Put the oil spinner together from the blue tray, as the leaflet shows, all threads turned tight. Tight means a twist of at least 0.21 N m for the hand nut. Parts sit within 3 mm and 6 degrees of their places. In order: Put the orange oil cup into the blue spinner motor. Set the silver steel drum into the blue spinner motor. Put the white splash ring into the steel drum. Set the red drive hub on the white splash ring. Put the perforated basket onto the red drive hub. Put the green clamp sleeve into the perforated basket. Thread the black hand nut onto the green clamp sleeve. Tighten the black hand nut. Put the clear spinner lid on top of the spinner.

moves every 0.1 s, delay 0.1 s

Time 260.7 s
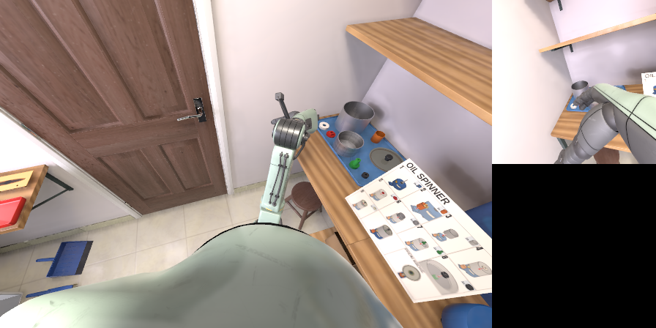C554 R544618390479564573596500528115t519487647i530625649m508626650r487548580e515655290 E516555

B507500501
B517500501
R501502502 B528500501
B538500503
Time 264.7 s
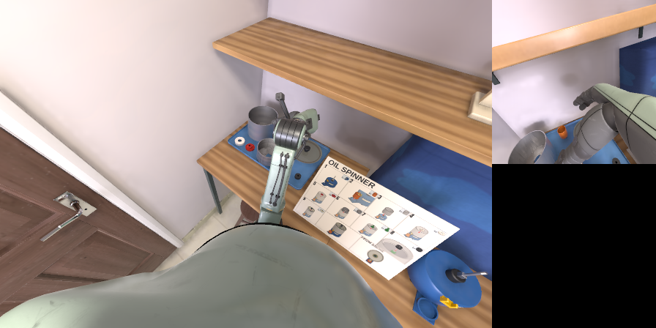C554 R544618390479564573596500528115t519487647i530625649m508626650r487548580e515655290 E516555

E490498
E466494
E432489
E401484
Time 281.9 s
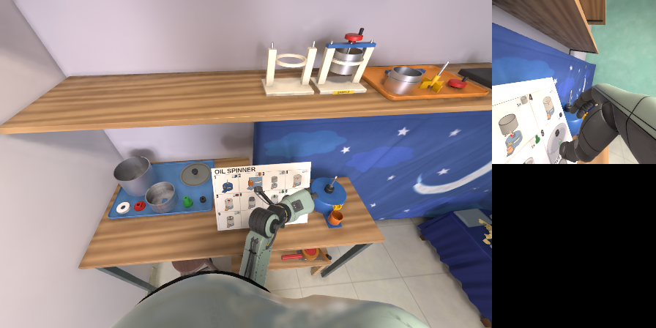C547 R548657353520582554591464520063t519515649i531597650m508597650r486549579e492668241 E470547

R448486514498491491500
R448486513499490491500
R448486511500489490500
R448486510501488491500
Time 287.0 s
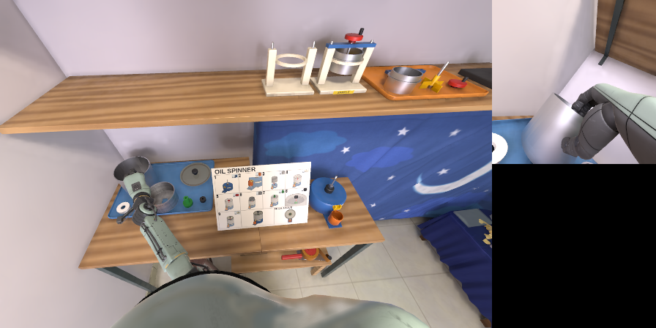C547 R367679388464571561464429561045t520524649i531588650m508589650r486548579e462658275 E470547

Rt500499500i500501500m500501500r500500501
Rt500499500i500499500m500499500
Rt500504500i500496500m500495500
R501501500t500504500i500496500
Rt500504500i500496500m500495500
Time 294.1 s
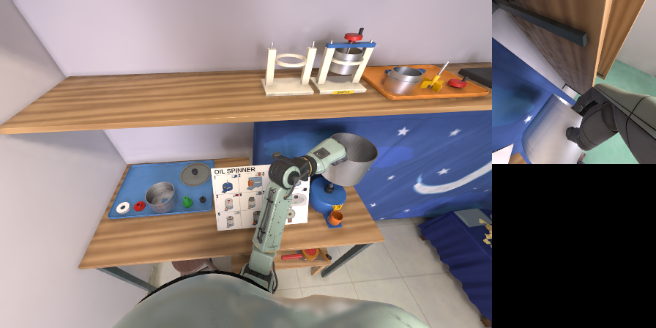C547 R580620369561572533563430535005t519544647i530573649m508565650r486552567e506661278 E470547

R501507499
R500502499501500498500
hold
hold
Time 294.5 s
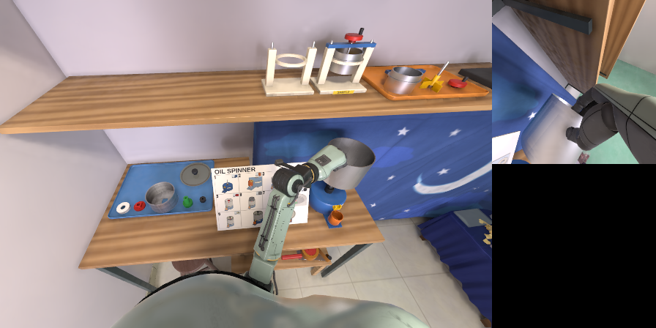C547 R581625368560572535562430536005t519544647i530573649m508565650r486552567e505662274 E470547

R499498500
hold
hold
hold
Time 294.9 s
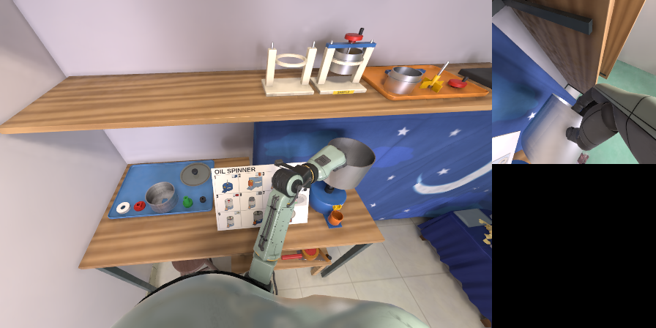C547 R581625368561571535562430536005t519544647i530573649m508564650r486552567e505662274 E470547

hold
hold
R500497499500500498500
hold
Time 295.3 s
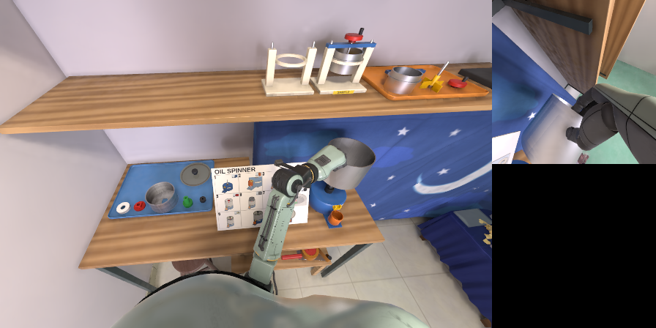C547 R581625368561571535562430536005t519544647i530573649m508564650r486552567e505662274 E470547

hold
Rt501514496
hold
R499500499501500499500
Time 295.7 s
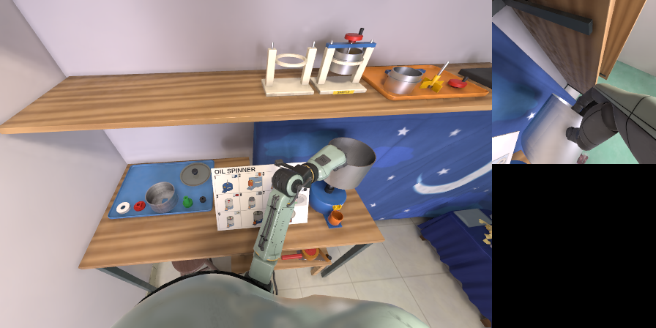C547 R581625368561571535561430536005t519544647i530573649m508565650r486552567e505662274 E470547

R499505499503500499500
R499512499504500499500
R499520499
R499525499502500499500
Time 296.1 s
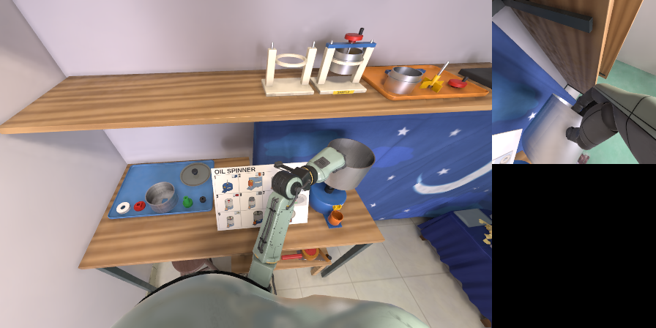C547 R581627368561570537561429535005t519544648i530573649m508565650r486552567e504663271 E470547

R499529499
R500529499
R500529499
R499526499
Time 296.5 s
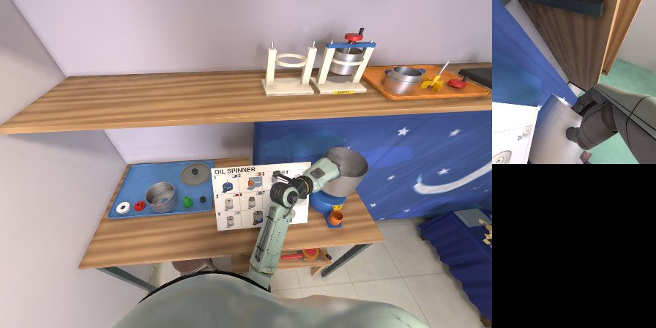C547 R581640368561570538561428533006t519544648i530573649m508564650r486552567e501665264 E470547

R499519500
R499511500
R500504499
hold
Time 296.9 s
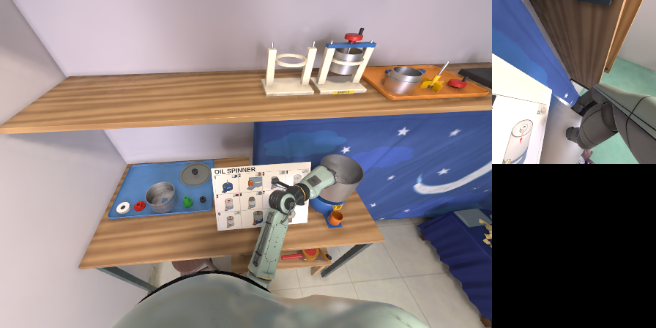C547 R581650368561570538561428533005t519544648i530573649m508564650r486552567e499666260 E470547

hold
hold
hold
hold
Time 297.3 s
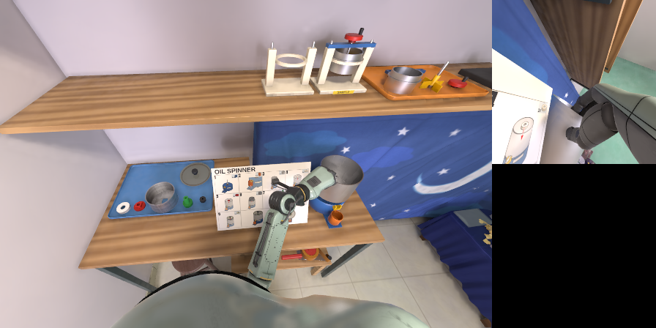C547 R581650368561570538561428533005t519544648i530573649m508564650r486552567e499666260 E470547

hold
R499501501
R498504502501500499500
R498507501
R499509500
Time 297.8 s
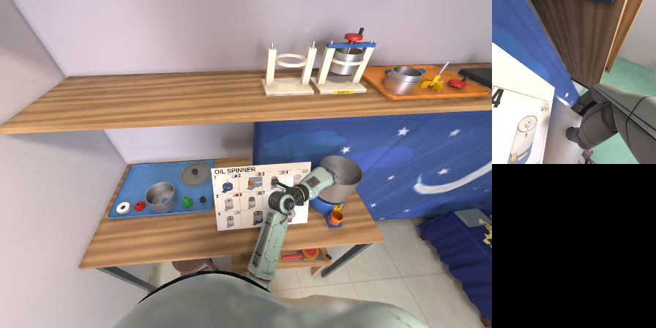C547 R580652369561570538562428533005t519544648i530573649m508564650r486552567e499666260 E470547

R500509499
R500509499
R500509499
R499507499
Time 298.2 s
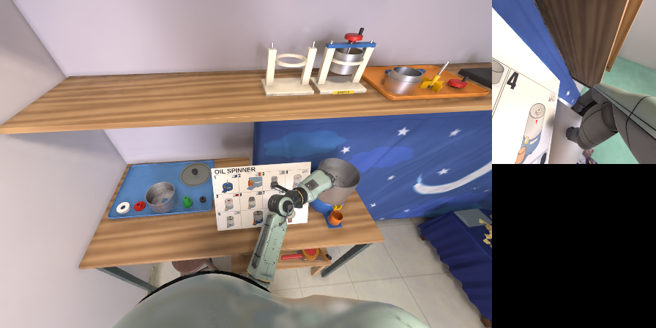C547 R581656369561570538561428533005t519544648i530573649m508564650r486552567e499667258 E470547

hold
hold
R500499500
hold
R500500500500500500500t501511497i499496499m500493497
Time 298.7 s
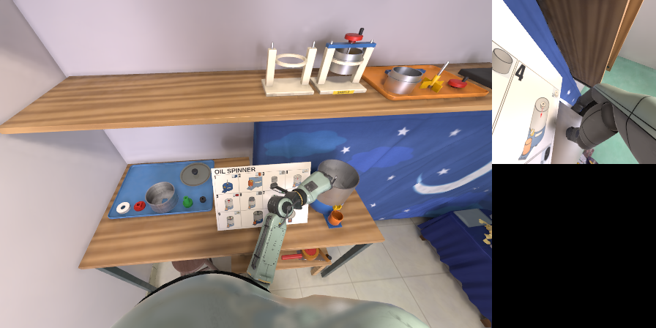C547 R580658369561570538561428533005t519544648i530573649m508564650r486552567e498667257 E470547

Rt500504499i500499500m500498499
Rt500499500i500501500m499500500
Rm499500500
Rt500499500m500500499
Rt500499500i500501500m500501499
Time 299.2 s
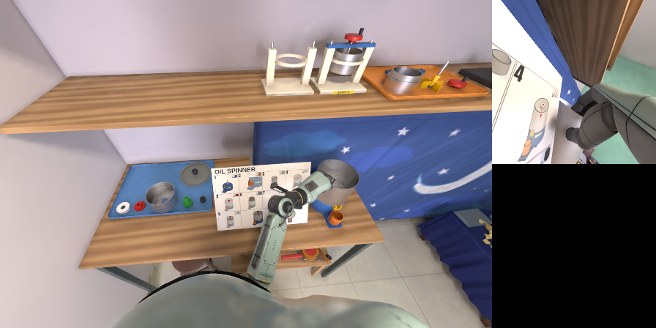C547 R581658369560570538562429533008t519543648i530575649m507566651r486552567e499667258 E470547

Rt500496500i500503500m500503499
Rt500491500i500508500m500509499r500499503
Rt501486500i500512500m500515499r500499506
Rt501487501i500513501m500517500r500499506
Rt501490501i500511501m500513501r500499507
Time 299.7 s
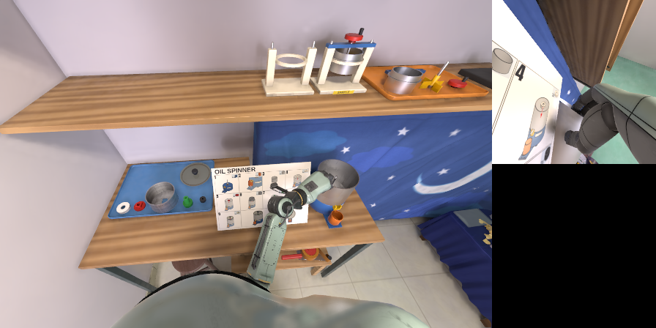C547 R581658369561570538561428533025t519534648i530583649m508575649r486551570e499667258 E470547

Ri500505501r500499506
Rt500497500i500501500r500498505
Ri500498500
hold
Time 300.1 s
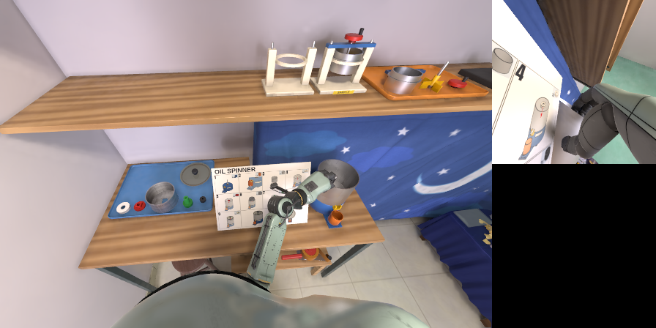C547 R581658369561570538561428533046t520525649i530592650m508588650r486549578e498667258 E470547

Ri500497500r500500501
hold
Ri500498500
R500500499500499500500
R502500495498495500500
R504500490497491499500
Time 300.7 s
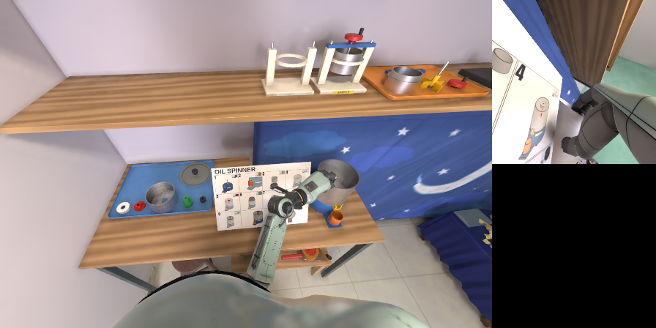C547 R581658369560570538561428533045t520524649i530589650m508588650r486548580e498667257 E470547

R506500489498489499500
R506500490499488500500
R507500492499488500500
R507500493500489500500
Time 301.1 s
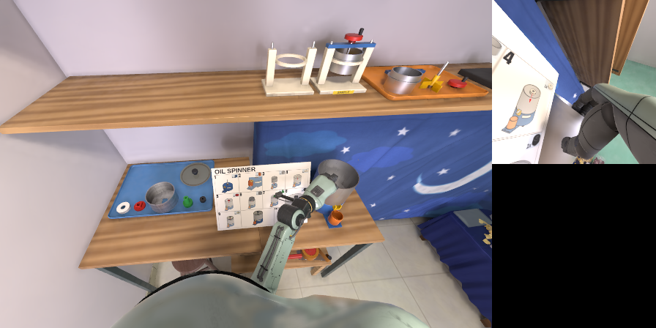C547 R582658365554571545555429545045t520524649i530588650m508588650r486548580e497667252 E470547

R506500493500490500500
R506499494500490500500
R507500494500490500500
R507500495500490500500
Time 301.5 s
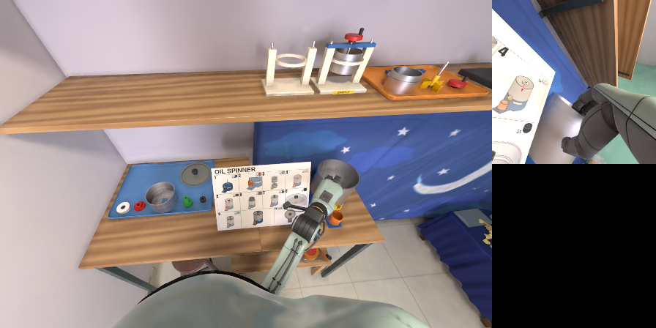C547 R585658362546571553546430554045t520524649i530588650m508588650r486548580e497668249 E470547

R507500495500490501500
R507500495501489501500
R508500495501488500500
R510500495500488500500
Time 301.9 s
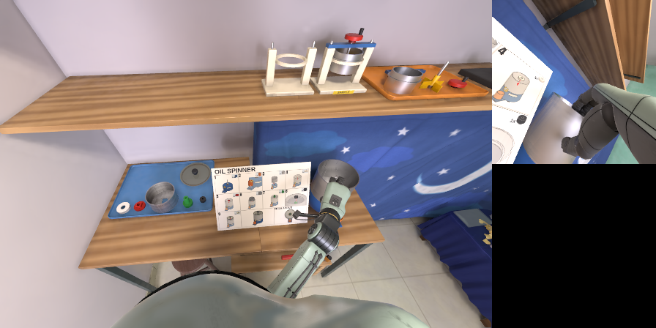C547 R588658361539571559539430560045t520524649i530588650m508588650r486548580e500667250 E470547

R511500495500486500500
R512500496500484501500
R514499496500483501500
R515499496500482500500
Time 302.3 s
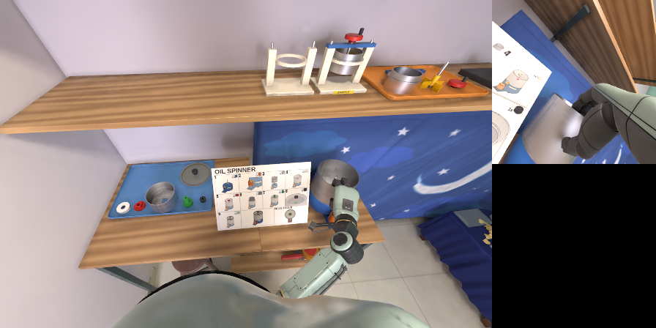C547 R592658358524571566524429567045t520524649i530588650m508588650r486548580e508666253 E470547

R515500497500482500500
R515500498500483501500
R516499499499483501500
R516499501499482500500
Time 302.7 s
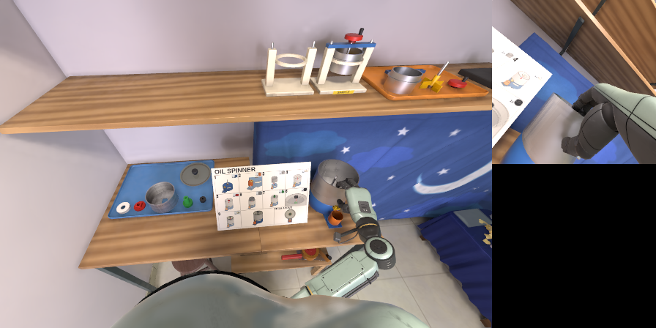C547 R598658357505571571505429570045t520524649i530588650m508588650r486548580e524662259 E470547

R516500502500482500500
R515500502500483500500
R514500503499484500500
R513500504499485500500
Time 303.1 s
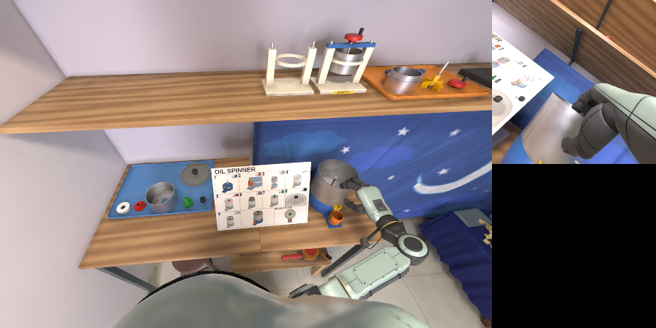C547 R604658358486570570486429569045t520524649i530588650m508588650r486548580e543652265 E470547

R512500504499486500500
R510499504499488500500
R507499503499490500500
R504500502499494500500
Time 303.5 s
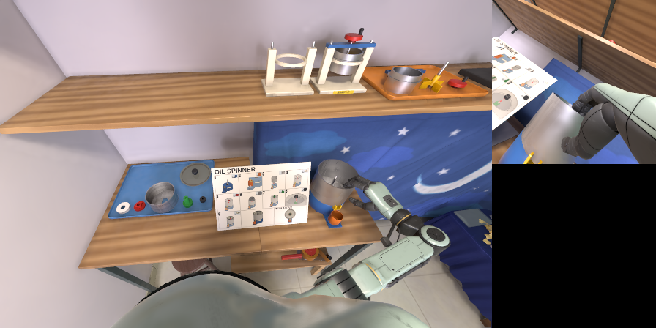C547 R609658359471571565471429564045t520524649i530588650m508588650r486548580e559638271 E470547

hold
hold
hold
hold
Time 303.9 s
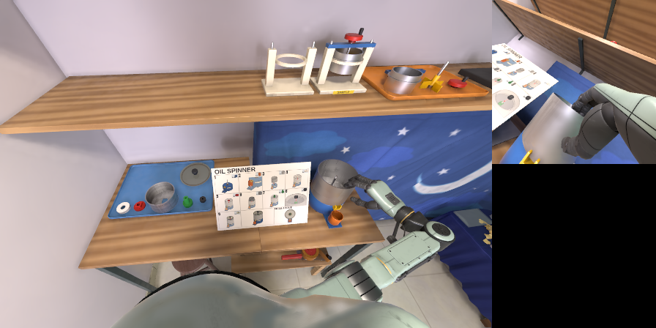C547 R610658359468571563468430563045t520524649i530588650m508588650r486548580e564633273 E470547

hold
hold
R500501500
hold
hold
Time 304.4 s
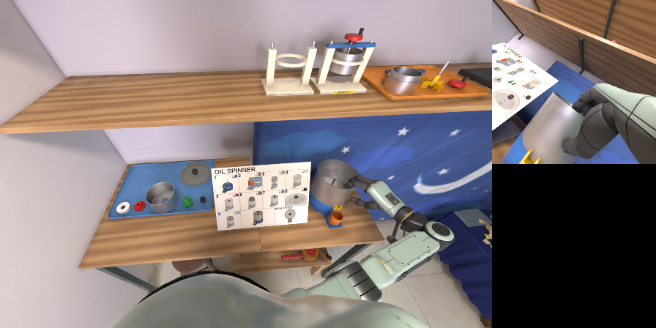C547 R610658359468571562468430563045t520524649i530588650m508588650r486548580e564633273 E470547

hold
Rt500503500i500496500m500497500
Rt500505500i500494500m500495500
Ri500494500m500495500
Rt500504500i500494500m500495500
Rt500504500i500494500m500495500
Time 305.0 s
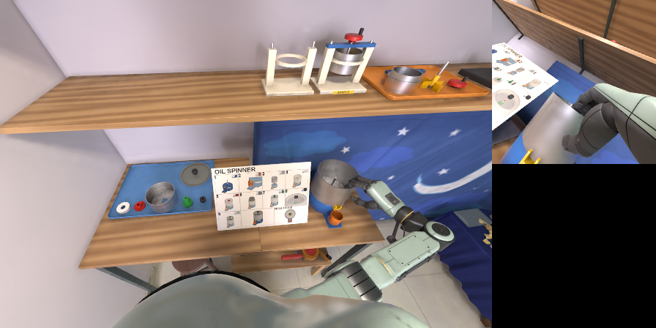C547 R610658359468571562468430563035t520529649i530582650m508583650r486548580e564633273 E470547

Rt500504500i500494500m500495500
Rt500504500i500499500m500495500
Rt500504500m500495500
Rt500505500m501495500
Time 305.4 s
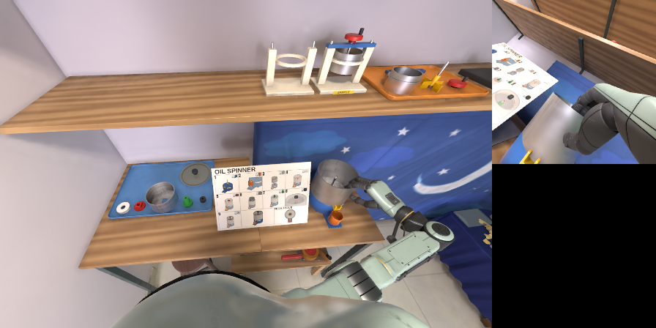C547 R610658360468571562468430563026t520533649i530579651m508577650r486548580e564633273 E470547

Rt500505500m501495500
Rt500505500m500495500
Rt500505500m500494500
Rt499505500m500494500
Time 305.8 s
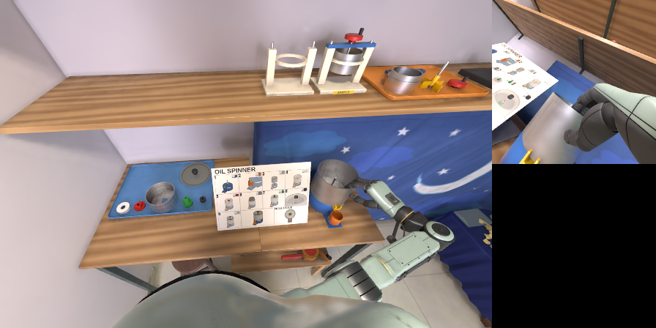C547 R610658360468571562468430563018t520538649i530580651m508572650r486548580e564633273 E470547

Rt499505500m500499500
Rt500505500m500501499
Rt500500499i500498500m500497499
Rt501506498i500494499m499493498r500500498
Rt501513495i499491497m499489496r500500496
Rt502518494i499490497m499489495
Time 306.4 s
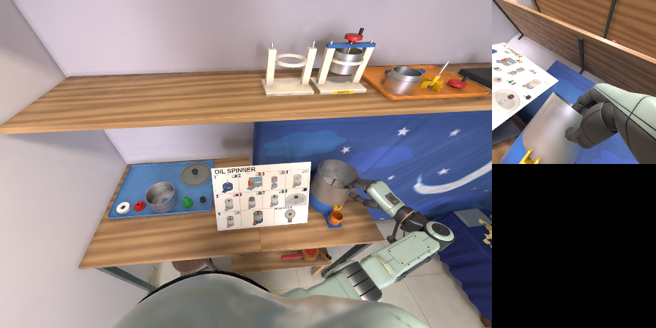C547 R610658359468571562468430563010t519543648i530578650m508568650r486548580e564633273 E470547

Rr500500496
R500499500t502517494i500494499r500500497
R499493500r500500497
R499486500r500501497
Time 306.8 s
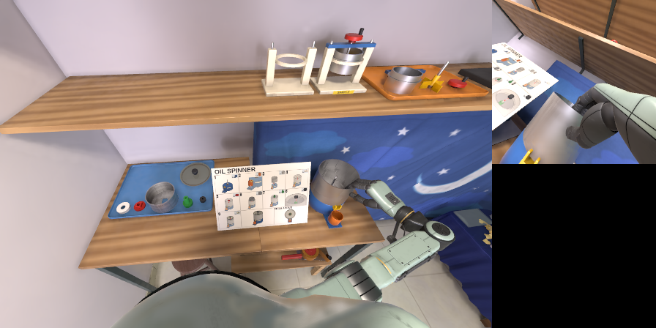C547 R610658360468572562468430564005t520546648i530574649m508566650r486549574e564633273 E470547

R498480499501501500500r500501497
R497478498502503500500
R493485497502508501500r500501497
R490494496501512501500
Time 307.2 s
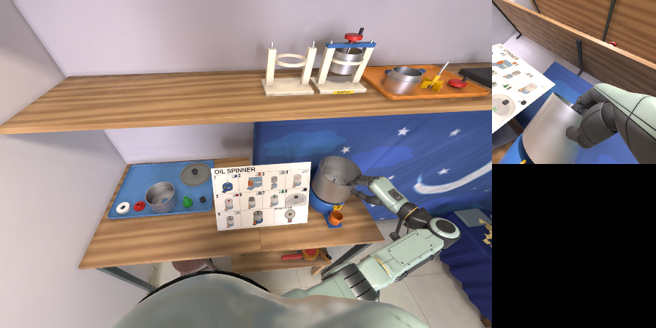C547 R609652359470572562468431565005t519546648i531574649m508566650r486550571e561636272 E470547

R487499495501514501500
R486498495502516500500r500501498
R485498496502517500500
R484498497502518500500
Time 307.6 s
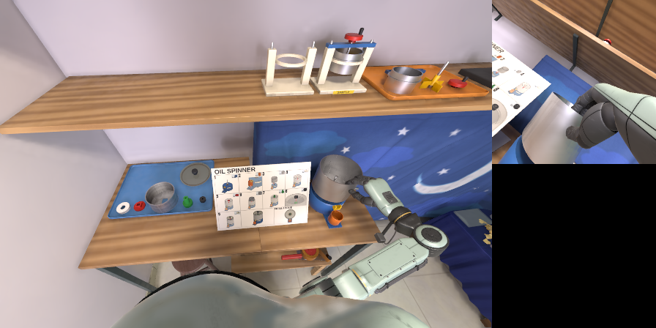C547 R605650358484572567483431570005t519546648i531574649m508566650r486551568e547649266 E470547

R484498498502518500500
R483499499502518500500
R483499501502518500500
R484499502502518500500
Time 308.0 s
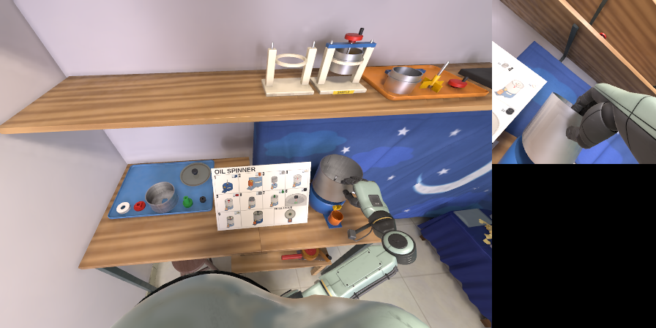C547 R599650357503572569503431572005t519546648i531574649m508566650r486551567e528660260 E470547

R484498503502517499500
R484498503501517499500
R485499504501517499500
R486499505501516499500
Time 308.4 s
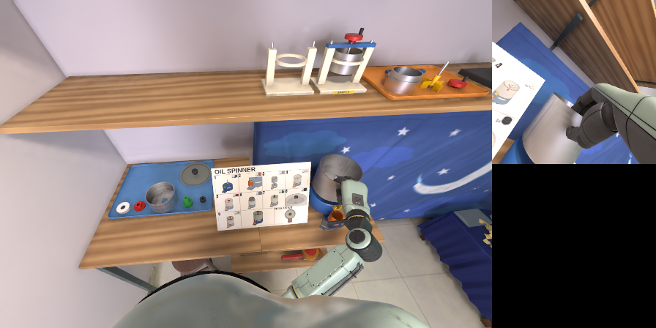C547 R593650358519572567520431569005t519546648i531574649m508566650r486551567e512665256 E470547

R488498505502515499500
R489498505502514499500
R490499505501512499500
R491498505501511499500
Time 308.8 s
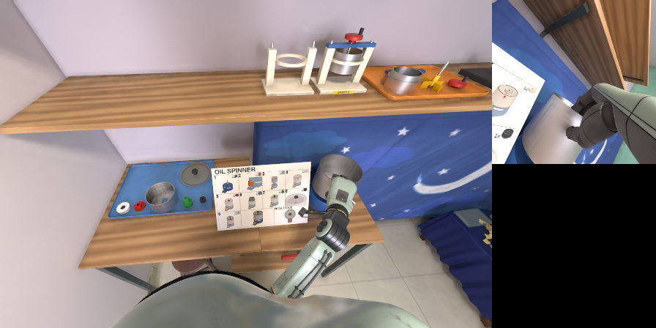C547 R588650360535572560536430562005t519546648i531574649m508566650r486551567e503667253 E470547

R492499506501511499500
R492499506501511499500
R492499506501511499500
R492499507501512499500
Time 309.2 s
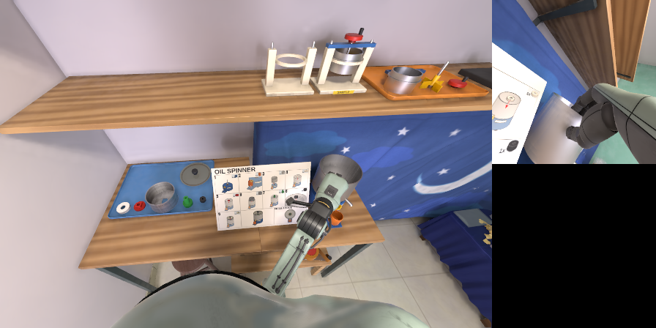C547 R585650363546572552548430554005t519546648i531574649m508566650r486551567e500667252 E470547

R493498508501513499500
R493498508500513499500
R493499507500512499500
R494498506501511499500
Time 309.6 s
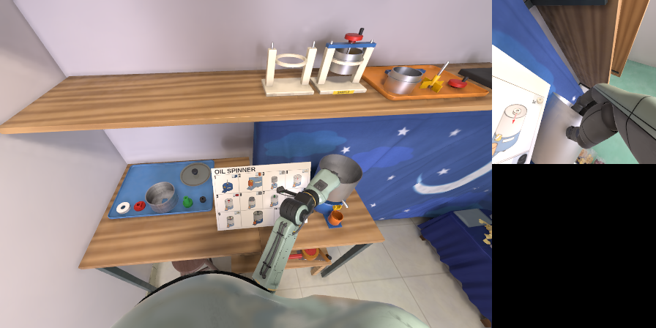C547 R582650366555572542557431544005t519546648i531574649m508566650r486551567e499667256 E470547

R496498504501507498500
hold
hold
hold
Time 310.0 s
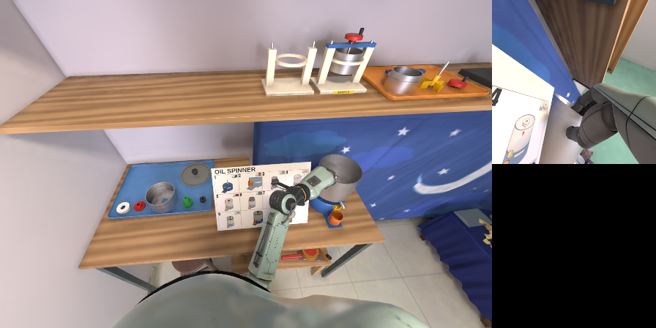C547 R580650368560571536561430537005t519546648i531574649m508566650r486551567e500666260 E470547

hold
hold
hold
hold
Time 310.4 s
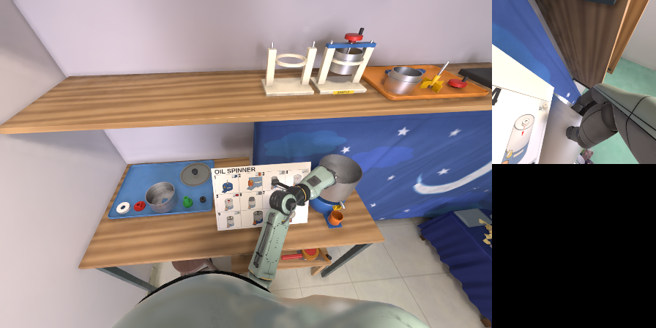C547 R580650368560571536561430537005t519546648i531574649m508566650r486551567e500666260 E470547

hold
R500498499
R500497499501500498500t503516494i499495498m499490494
hold
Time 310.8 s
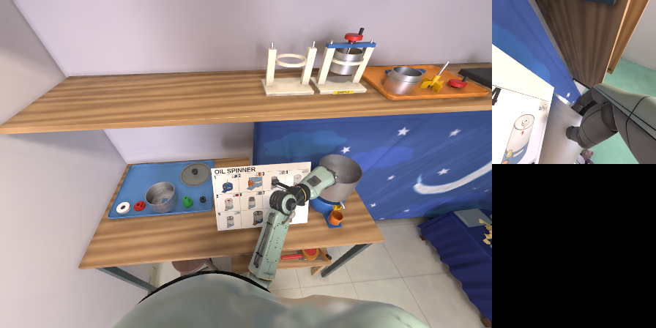C547 R581650368560571536561430537005t519546648i531574649m508566650r486551567e500666260 E470547

hold
hold
R500500500501500501500
R501502500501500502500
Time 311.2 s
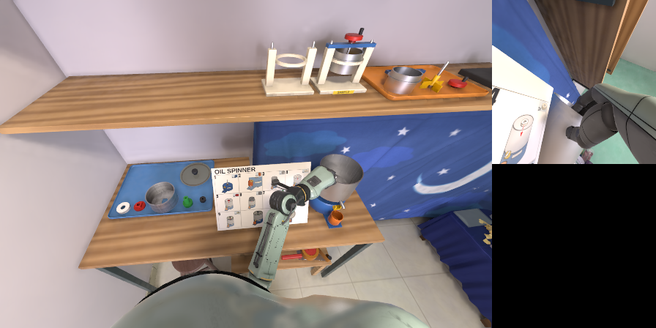C547 R581650368561571537560429537005t520546648i530574649m509566650r486551567e500666259 E470547

R500504499501500501500
R500506499
R500507499
R500508499
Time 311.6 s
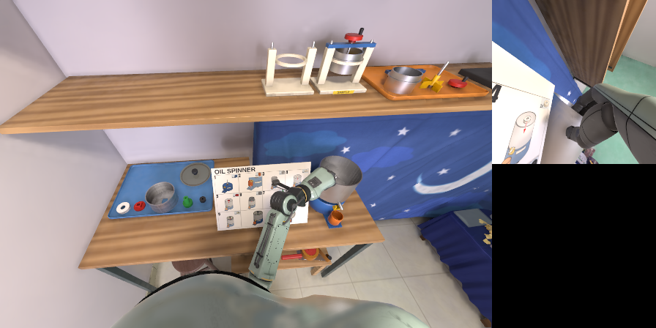C547 R581652368558572537562431537005t520546648i530574649m509566650r486551567e499666259 E470547

R499508499
R499507499
R499507500
R500506499
